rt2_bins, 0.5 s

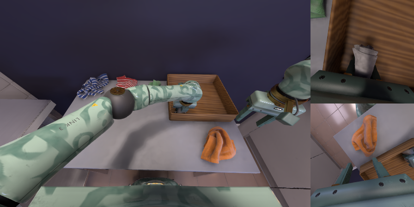R 343 -356 990, -1 0 -100, 34 94 0, 60. L 509 -149 828, 26 0 -97, -4 -100 -1, 29. Base. Head 0 52. Camera 153 0 1337, 62 0 -79, 0 -100 0

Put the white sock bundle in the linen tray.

0 128 128 128 128 128 128 117 128 128 128 128 128 128 175 128 128 128 128 128
